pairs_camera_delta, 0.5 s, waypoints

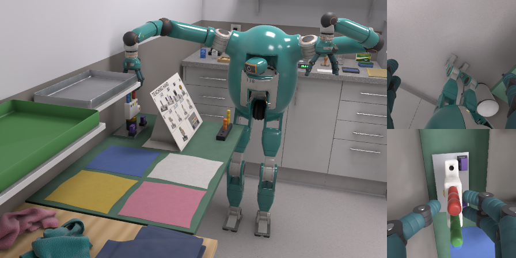R -302 -210 2040, -1 93 37, 96 11 -25, 26, tips 0 -22 146, 12 22 147, -12 21 147. L 594 -263 1902, -3 93 36, -96 7 -27, 126, tips 0 75 145, 12 -74 147, -12 -74 147. Base. Camera 776, 3 -93 -36

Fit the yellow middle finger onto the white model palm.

R: position x=+21 y=-53 z=-23 rotation rx=-0.5 ry=-2.0 rz=+1.2 grip=+1 thumb thumb_x=+0 thumb_y=-1 thumb_z=+0 index index_x=+0 index_y=+1 index_z=+0 middle middle_x=+0 middle_y=+1 middle_z=+0 | L: position x=+0 y=+0 z=+0 | base forward=+0 left=+0 turn_left=+0.0
